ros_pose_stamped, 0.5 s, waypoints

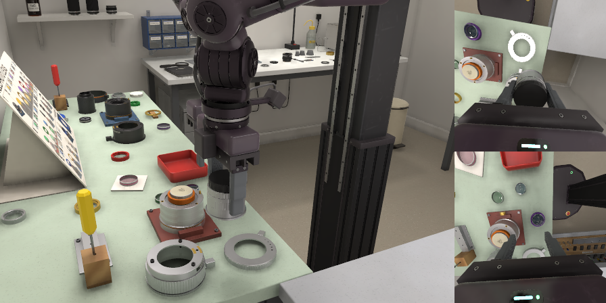R 321 79 129, 0 0 -100, -100 0 0, 60. L 389 277 157, 0 0 -100, -6 100 0, 58. Base. Camera 611 774 471, -38 -84 -40, -91 41 1
right_pose: {position: {x: 0.3211, y: 0.0793, z: 0.1291}, orientation: {x: -0.707, y: 0.707, z: -0.002, w: 0.000}}
right_gripper: {position: 0.0602}
left_pose: {position: {x: 0.3887, y: 0.2770, z: 0.1571}, orientation: {x: -0.030, y: 1.000, z: 0.000, w: 0.001}}
left_gripper: {position: 0.0583}
base: {forward: 0.0000, left: 0.0000, turn_left: 0.000}

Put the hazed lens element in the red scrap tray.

right_pose: {position: {x: 0.4050, y: 0.1025, z: 0.1243}, orientation: {x: -0.707, y: 0.707, z: -0.002, w: 0.000}}
left_pose: {position: {x: 0.3890, y: 0.2770, z: 0.1574}, orientation: {x: -0.030, y: 1.000, z: 0.000, w: 0.001}}
left_gripper: {position: 0.0403}
base: {forward: -0.0002, left: -0.0001, turn_left: 0.000}
